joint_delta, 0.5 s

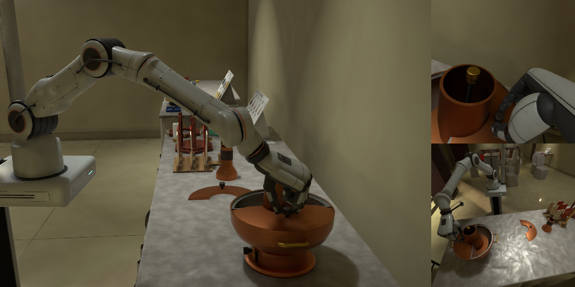R joints 23 51 66 31 42 -57, 831 -197 204, 3 23 -97, 100 -4 3, 13, tips 21 42 177, 22 88 178, 9 64 89, -15 61 80, -31 60 72. Torso joints 585. Base. Camera 694 -1281 688, -5 96 -27, 100 5 -1

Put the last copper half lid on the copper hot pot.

R470414489328551653518t500488500i499514500m499498513r501497510l501497508 B500500500
